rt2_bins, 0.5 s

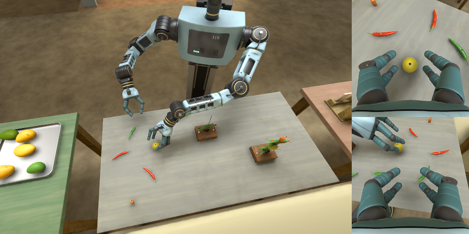R 465 -314 970, 66 39 -64, 51 -86 0, 38, tips 19 -27 131, 19 27 131, -19 27 131, -19 -27 131. L 594 -172 924, 54 -42 -73, -61 -79 0, 55, tips 19 35 131, 19 -36 131, -19 -36 131, -19 36 131. Base. Camera 889 -2 1719, -51 -11 -86, -21 98 0

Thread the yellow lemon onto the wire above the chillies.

0 157 119 110 129 127 57 168 128 128 128 128 128 128 128 128 128 128 128 128 128 128 102 128 128 128 168 128 121 128 128 134 128 128 134 128 128 122 128 128 128 128
